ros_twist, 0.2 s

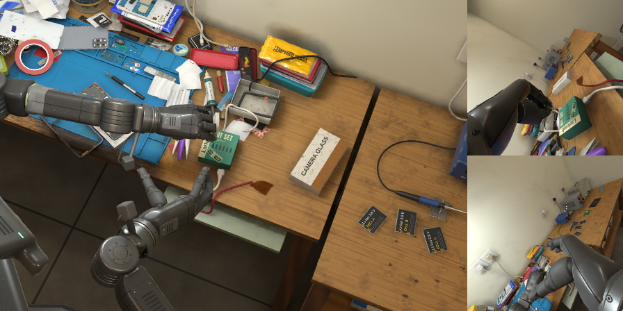R 455 85 373, 31 89 -33, 93 -36 -8, 96, tips 15 -12 123, 21 106 124, 4 106 125, -13 107 122, -28 104 102. L 603 274 99, 63 5 -78, -66 57 -50, 0, tips 14 -45 123, 22 -56 127, 4 -51 125, -12 -47 122, -28 -49 109. Camera 253 -502 1685, 22 40 -89, 92 -40 5

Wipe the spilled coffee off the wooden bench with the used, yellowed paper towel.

right_twist: {linear: {x: 0.000, y: 0.000, z: 0.000}, angular: {x: 0.00, y: 0.00, z: 0.00}}
right_gripper: {position: 0.096}
right_thumb: {thumb_x: 0.000, thumb_y: 0.000, thumb_z: 0.000}
right_index: {index_x: 0.000, index_y: 0.000, index_z: 0.000}
right_middle: {middle_x: 0.000, middle_y: 0.000, middle_z: 0.000}
right_ring: {ring_x: 0.000, ring_y: 0.000, ring_z: 0.000}
right_little: {little_x: 0.000, little_y: 0.000, little_z: 0.000}
left_twist: {linear: {x: 0.122, y: -0.185, z: -0.017}, angular: {x: -0.06, y: 0.36, z: -0.25}}
left_gripper: {position: 0.000}
left_thumb: {thumb_x: 0.000, thumb_y: -0.016, thumb_z: -0.009}
left_index: {index_x: 0.000, index_y: 0.015, index_z: -0.005}
left_middle: {middle_x: 0.000, middle_y: 0.005, middle_z: 0.000}
left_ring: {ring_x: 0.000, ring_y: 0.000, ring_z: 0.000}
left_little: {little_x: 0.000, little_y: 0.000, little_z: 0.000}
